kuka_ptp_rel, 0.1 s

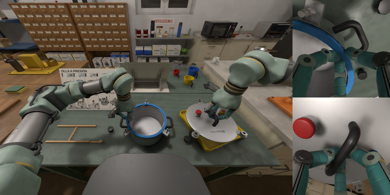R joints 113 64 -102 124 -114 113 -68, 387 -314 200, 0 0 -100, -1 -100 0, 0, tips 0 -9 144, 5 0 144, -4 1 144. L joints 81 29 -76 115 -139 129 129, 429 97 129, -1 1 -100, 0 100 1, 5, tips 0 16 146, 6 -6 144, -5 -6 144. Torso joints 329. Base. Head 0 42. Camera 110 -2 570, 74 0 -68, 0 -100 0

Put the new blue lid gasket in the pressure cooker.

R: GRIP(47.4)
L: PTP_REL {A1 0.35, A2 -0.05, A3 0.14, A4 0.07, A5 0.24, A6 0.28, A7 0.01}
L: GRIP(34.8)
L: SET_thumb({thumb_x 0.0, thumb_y 6.1, thumb_z 1.3})
L: SET_index({index_x 7.3, index_y -3.7, index_z 1.9})
L: SET_middle({middle_x -7.5, middle_y -4.2, middle_z 2.0})
